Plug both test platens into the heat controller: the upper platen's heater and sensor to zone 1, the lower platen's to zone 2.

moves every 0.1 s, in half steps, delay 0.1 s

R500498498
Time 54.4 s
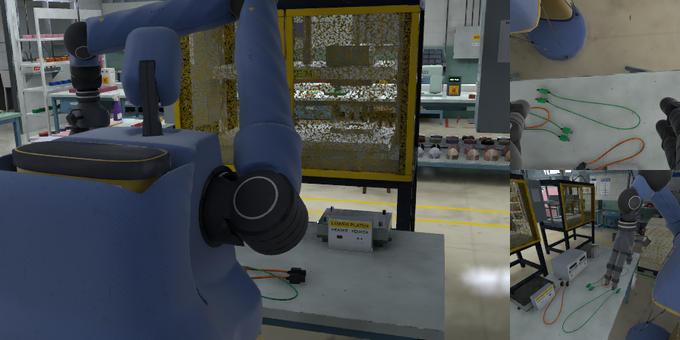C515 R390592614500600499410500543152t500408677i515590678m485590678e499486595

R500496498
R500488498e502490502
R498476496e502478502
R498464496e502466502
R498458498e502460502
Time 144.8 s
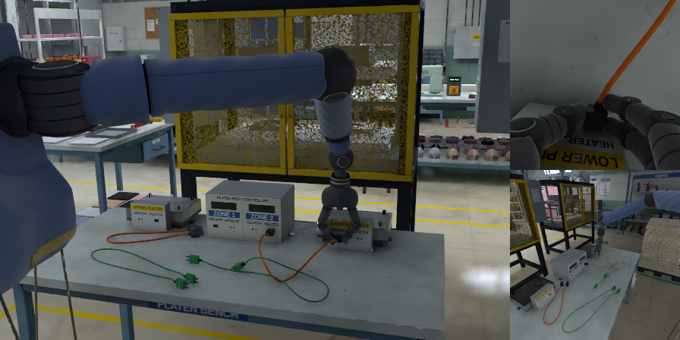C515 R562665665500599511402498519016t500480678i515517679m485520677e538528560

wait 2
R496496501
R497496506e498520510
R497496508e497524511
R500496511e497520514
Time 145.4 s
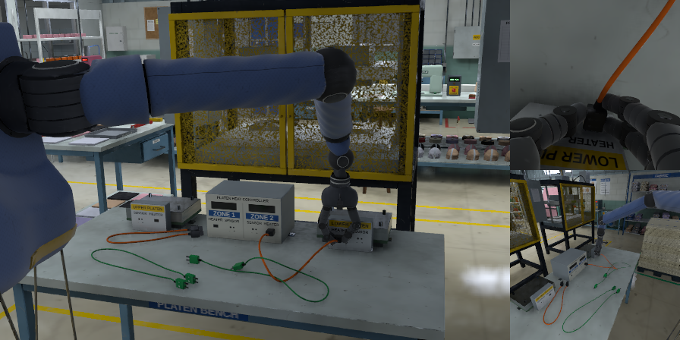C515 R562665665500599511402498519016t500480678i515516680m485520677e538529560

R500496514e497516517
R501494518
R502494520
R501494521
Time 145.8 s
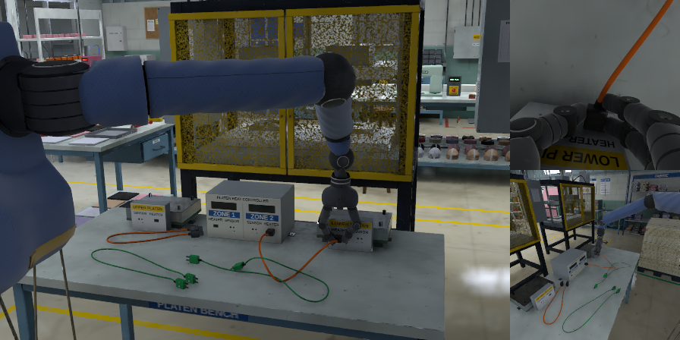C515 R562665666500599510402498519016t500480678i515517680m485520677e538531561

R501494521
hold
hold
R498496507501500499500
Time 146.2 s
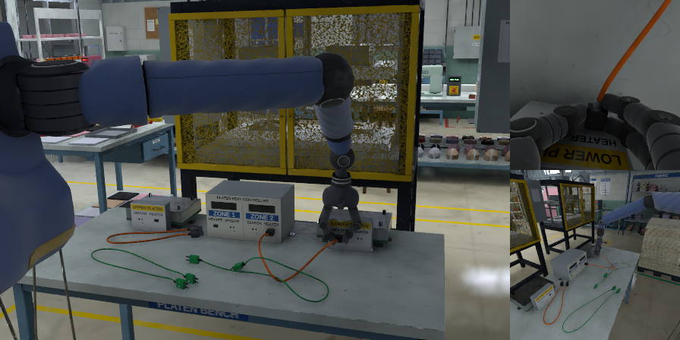C515 R563665666499600510402498519016t500480678i515516680m485521677e537531562

R497496494
R497496494500500500500
hold
hold
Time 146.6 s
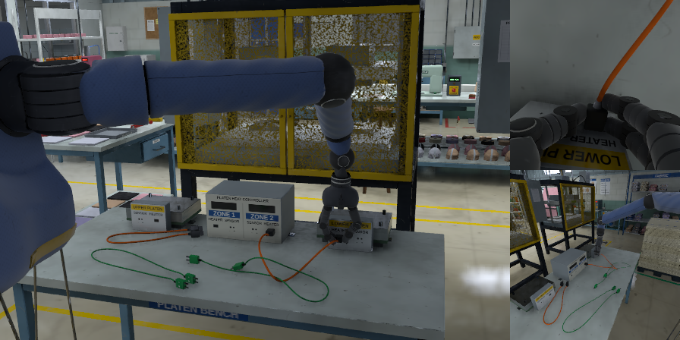C515 R563665666500600509402498518016t500480678i515516680m485521677e538531561

R494496497
hold
hold
Rt500493499i500510498m500504501
Rt500488498i500515497m500509501
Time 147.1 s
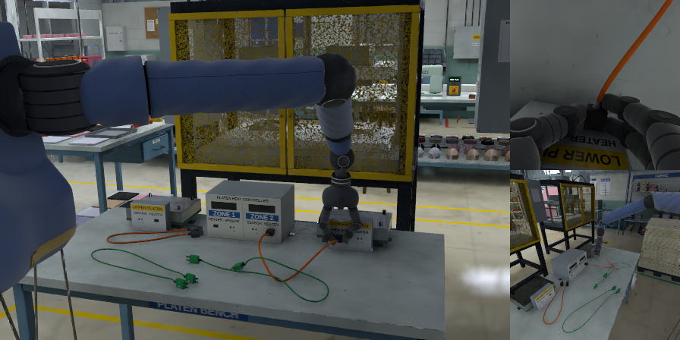C515 R563665666500600510402498518016t500480678i515516680m485521677e538531560

Rt500487498i500517497m500510501
R499496499t500492499i500509499
Rt500499500i500501501m500502500
Rt500502501m500499500
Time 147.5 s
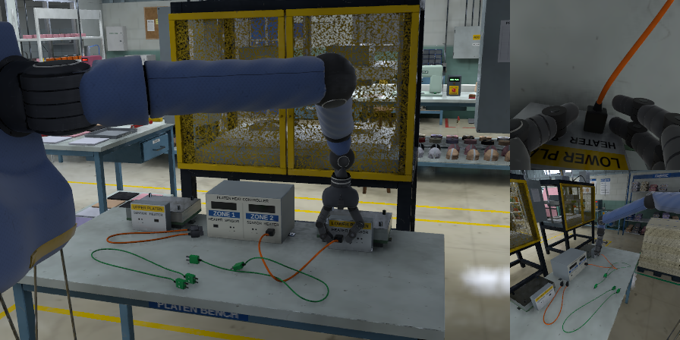C515 R563665665500600510402498519040t500468676i515531677m485530678e538531560

Ri500497501m500498500
hold
R495482494t500501500
R493460487
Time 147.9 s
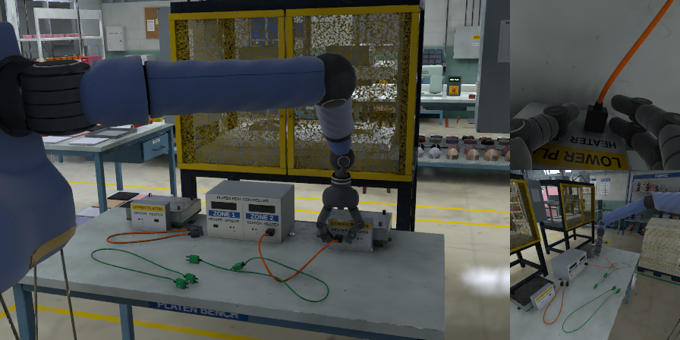C515 R563665666500600510402498518037t500470677i515529678m485529678e538531560

R488436473
R482418454500498500500
R465418445499486501500
R442434447497466503500e510472449
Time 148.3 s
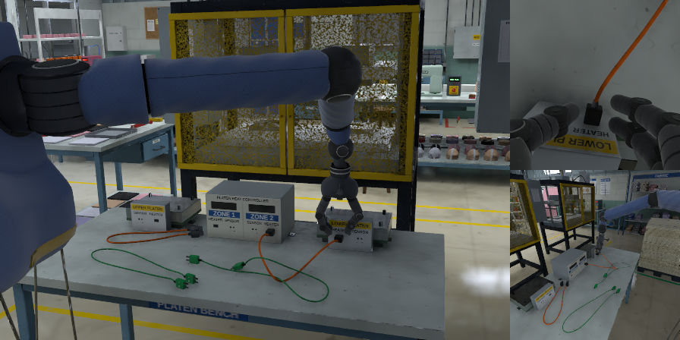C515 R561654661500599510402498518036t500470677i515528678m485528678e541526551

R426460460497452503500e505478468
R423480471497444506500e500482489
R424494478494442505500e498490504
R426496482496442504500e497494514
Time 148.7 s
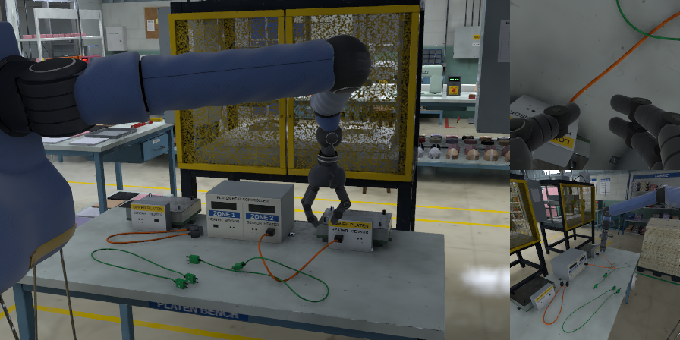C515 R548645652496600509401497488035t500470677i515528678m485528678e542521542

R426496482496442504500
R424494481496442504500
R424494481494442503500
R424494481496442501500
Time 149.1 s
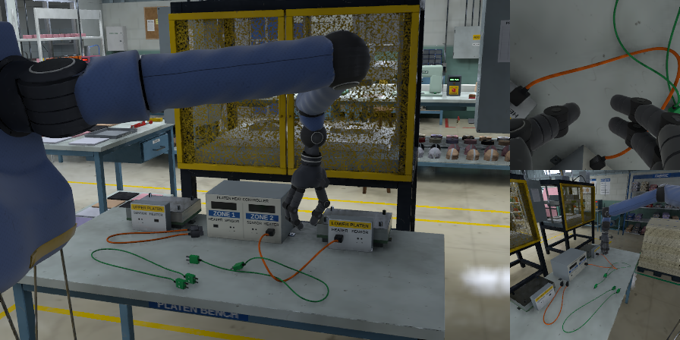C515 R533645648491600503415494448035t500470677i515528678m485528678e542519543

R426496482496444501500e492486529
R426496482494444503500e491482534
R426494482493444501500e490486537
R426496479494444500500e489488538
